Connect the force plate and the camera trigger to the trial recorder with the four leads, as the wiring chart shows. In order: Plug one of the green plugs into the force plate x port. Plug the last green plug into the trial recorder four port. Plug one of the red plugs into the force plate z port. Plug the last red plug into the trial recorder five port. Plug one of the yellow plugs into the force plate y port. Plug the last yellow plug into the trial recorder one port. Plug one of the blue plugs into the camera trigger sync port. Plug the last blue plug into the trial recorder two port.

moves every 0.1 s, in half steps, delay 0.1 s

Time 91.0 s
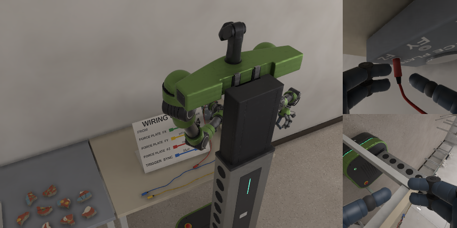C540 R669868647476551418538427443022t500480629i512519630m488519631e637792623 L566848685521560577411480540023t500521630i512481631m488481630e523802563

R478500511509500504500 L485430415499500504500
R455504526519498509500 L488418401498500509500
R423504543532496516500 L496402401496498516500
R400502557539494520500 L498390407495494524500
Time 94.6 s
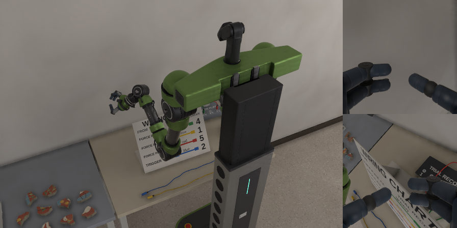C540 R500785618427568498520525595022t500480629i512519630m488519631e588810590 L403789630424535555475562426023t500520629i512481631m488481630e487807553

R474584374546442522500 L495500497
R495618391544448516500
R515640408543452510500
R529650421542456507500
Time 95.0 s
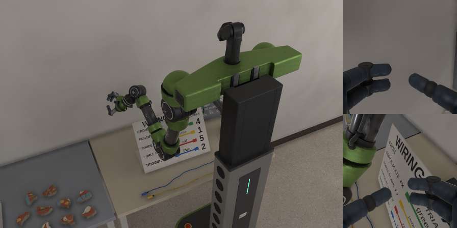C540 R495797599421560491489501599022t500480629i512519630m488519631e599812580 L401789630424535554477563426023t500520629i512481631m488481630e486807553

R544652429540456503500
R554650434538456501500
R565646437537456499500
R574640439535454498500
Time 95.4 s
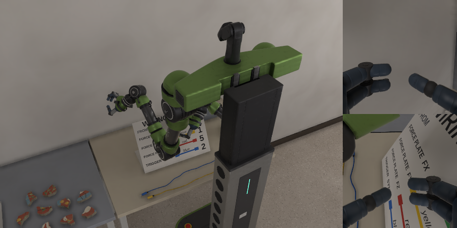C540 R501821588422561485466479592022t500480629i512519630m488519631e613810573 L401789630424535554477563426023t500520629i512481631m488481630e486807553

R581632441533454499500
R586624444530454497500
R583610449527456498500
R580594454522458498500
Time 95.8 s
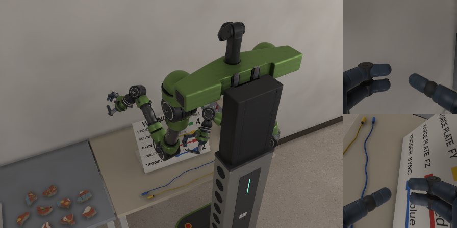C540 R514842578427564478445464575022t500480629i512519630m488519631e625807569 L401789630424535554477563426023t500520629i512481631m488481630e486807553

R568574463518466499500
R552554472512474499500 L501498498
R534532482508484498500
hold
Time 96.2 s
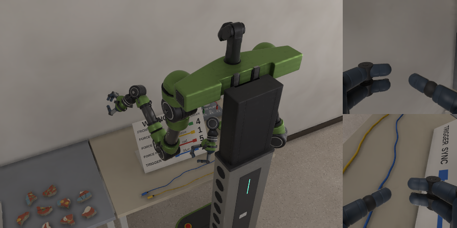C540 R524854573432567471433457560022t500480629i512519630m488519631e631805568 L401789630424535554477563426023t500520629i512481631m488481630e486807553

R507506496502496499500
hold
hold
hold
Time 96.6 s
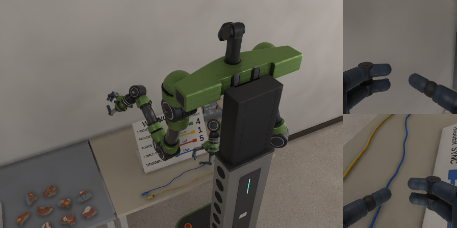C540 R525856572433568470431457558022t500480629i512519630m488519631e631805568 L401789630424535554477563426023t500520629i512481631m488481630e486807553

hold
hold
L504498499
R502500499
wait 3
